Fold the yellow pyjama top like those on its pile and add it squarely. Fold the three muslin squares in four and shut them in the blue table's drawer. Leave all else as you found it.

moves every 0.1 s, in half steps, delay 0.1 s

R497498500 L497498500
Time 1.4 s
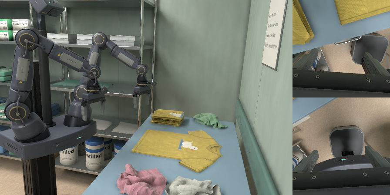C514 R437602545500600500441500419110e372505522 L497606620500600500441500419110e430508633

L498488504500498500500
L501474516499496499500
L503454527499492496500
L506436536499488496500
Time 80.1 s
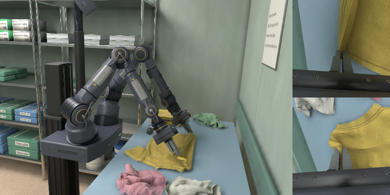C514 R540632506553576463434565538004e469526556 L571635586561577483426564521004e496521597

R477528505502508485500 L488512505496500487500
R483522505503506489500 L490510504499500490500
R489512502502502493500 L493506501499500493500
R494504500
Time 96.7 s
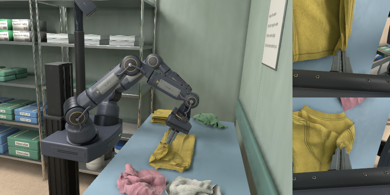C514 R532622515459591498409459500002e486534528 L542635595450586513417449523002e514536612

R533526489505484512500 L510506496505500514500
R530532488504484513500 L509510498505500517500
R527534491502484511500 L509510498505500517500
R521530494502488509500 L506508497504500513500
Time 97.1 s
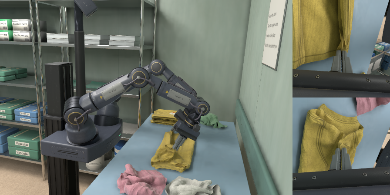C514 R539628513451587496414451488002e495548526 L545637595441579516424439521002e520544609

R513520496503492506500 L503506497502500509500
R503510497503494503500
hold
hold
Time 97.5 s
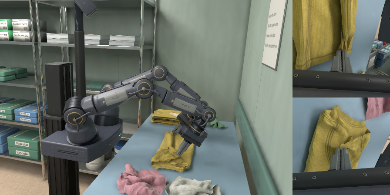C514 R543633512447585494417447481002e500558525 L546638594435574518429433520002e523551607

hold
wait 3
R499502499501502501500 L506498497501500501500
R501504499 L513496496501500504500
R501506499500500503500 L514496495
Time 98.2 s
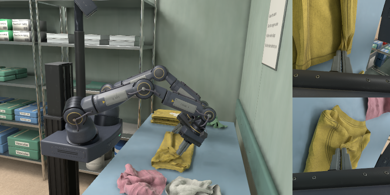C514 R543633512447585494418447481002e500558524 L547638594435574518429433520002e523552607

R500502500500500503500 L512496495500502503500
R499502499501500501500 L506496497501502501500
R497500500 L500498500
hold
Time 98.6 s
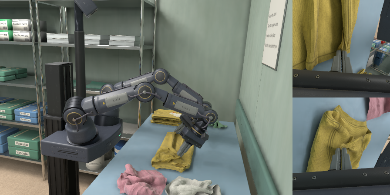C514 R544634512445584495418445481002e501561523 L549638593433572519431431520002e524555606

hold
R497498500500500500522 L497500500500500500518
hold
hold
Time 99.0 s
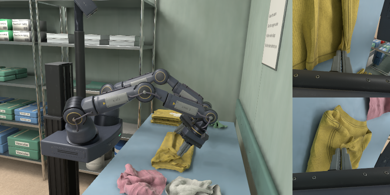C514 R544634512445584495419445480002e501561524 L549638593433572519431431520002e524556605

hold
hold
hold
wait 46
R507490499500500497500 L510488496500500497500
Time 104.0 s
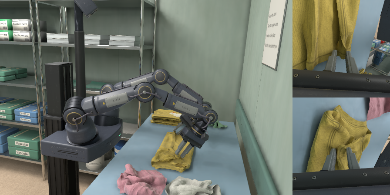C514 R544634512445584495419445480024e501561523 L549638593433572519431431520020e524556605

R516478499502500493504 L522476491497498494504
R521468502503500492500 L527466491496498490500
R522460507503498489500 L527460494498496489505
R518460511506494486500 L520460498499492484500
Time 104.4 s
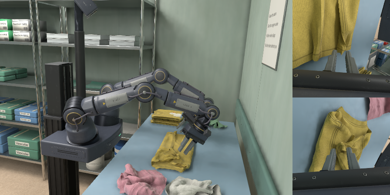C514 R548629512449586496416450479024e501561523 L555633592437576517427435520020e524555605

R512462513508490485500 L511462503499486482500
R509466513508490485500 L504462507499482482500
R511466515509488483500 L504462507501482483500
R509466513509488483500 L504464507501482483500
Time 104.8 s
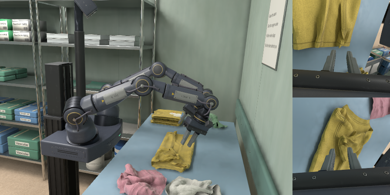C514 R551622515460591498413461471028e498554523 L557624593446583510417445511025e521546609

R508466514508488482500 L504464507499482482500
R506468516508488482500 L501464510499484482503
R505470514509488483500 L498464513501484483500
R505472514508488485500 L497466514501482483500
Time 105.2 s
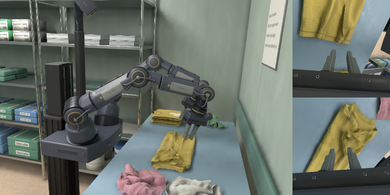C514 R554615518472596501412475460028e494544524 L558617595456590504410456500025e515536613

R504472513508488485500 L494468514501482483504
R501472516509488483500 L488470517499482482500e460456515
R498476515509488483500 L485470519499482482500
R497478517509488483500 L482472522499482482500
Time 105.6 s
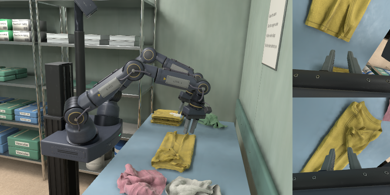C514 R555609522483598505413488451028e488536523 L557610598469595499406469487029e506526617

R497480517508490485500 L478474523501484483500
R494484514506492486500 L478480520501486486500
R493490510505494490500 L484484515500490492500
R496496504503496494500 L491492508
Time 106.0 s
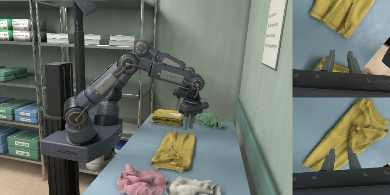C514 R554606525493599510417500445028e482529522 L553606603480598496405480476029e495517623

L496498501500498497500
L497500500
L497498500500500500500
hold
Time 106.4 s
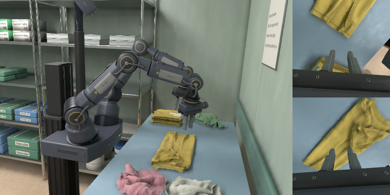C514 R554605525494599511417502444028e481527521 L552605604481598496405481475029e493516624

R496498501
R484500512499496496500 L507502493501494499500
R471504524496490490503 L519508485503486497503
R457508539494482484500 L528514477504478496500
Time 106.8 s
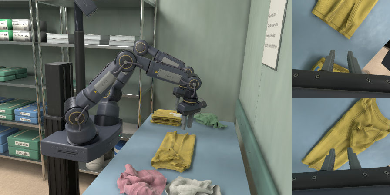C514 R552606527496599510419503442028e479526522 L554606603482598496406481472029e494516624

R448512553492478480500 L536518472505472493500
R448514559492478477500 L539520472506470492500
R455516561492478477504 L538522473506468492500
R461518561492478477500 L534522474505468493500
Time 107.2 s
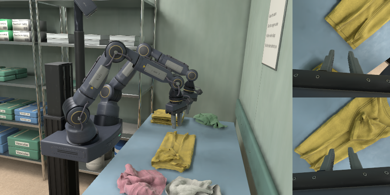C514 R542609539511599505430511430032e467516525 L562610597487599497413487452032e499520618

R465520562491476478500 L532524476505468493500
R471520563492476480500 L529522478506468495500
R476520563494478479500 L526522478507468493503
R482520557492478477500 L523524484506470492500
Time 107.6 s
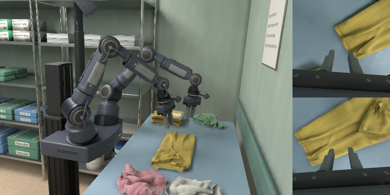C514 R535613552526597503446517418032e459512531 L569615592492600499427493432032e504525611

R487522556491478478500 L518524487505470493500
R492522553491482484500 L513524488503472494500
R497524552489486491503 L509524489502476496500
R501528557487490495500 L508526488502478496500
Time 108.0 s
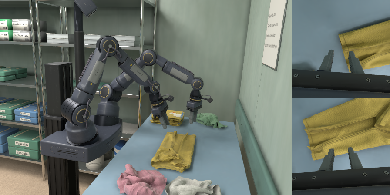C514 R533619564539592501461518410032e455512542 L573621589496600501443498418035e506528606

R506530563486492497500 L503524486500478497500
R512530563486492497500 L501526483500478497500
R513528559487492498500 L499524484500480497500
R507518537 L498514489499488499500
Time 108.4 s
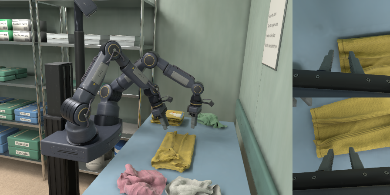C514 R535625578541591494467509406035e456518557 L575627586498600501458500409035e508531602

R501506513499498499500 Le505502512
R499498501 L496498498e508502523
R509508519496498498500 L497506494501494499500e507504513
R522524548490494498500 L495518488500484497500
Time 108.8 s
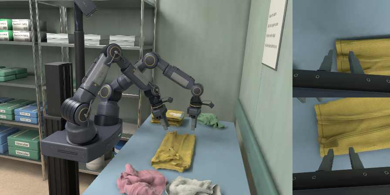C514 R536627581542590493469507405035e457522563 L575629586498600500461499408035e509532604

R523530552489494500500 L493522487499482499500
R520522542492496500500 L493518490500486500500
R512510525496496498500 L493508493501492499500
R502504509 L496502496
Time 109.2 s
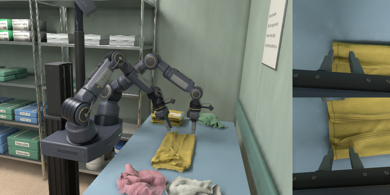C514 R541633592543590488473500404035e460531573 L574633583499600500473500404035e510533602

hold
hold
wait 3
R497498497
hold
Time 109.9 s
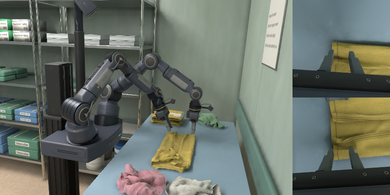C514 R541633592543589488473500404035e460531573 L574633583500600500473500404035e510533602

hold
R497502497 L496502498500500500503
R497506497500502500504 L494506497500500500504
R496512496 L494512497
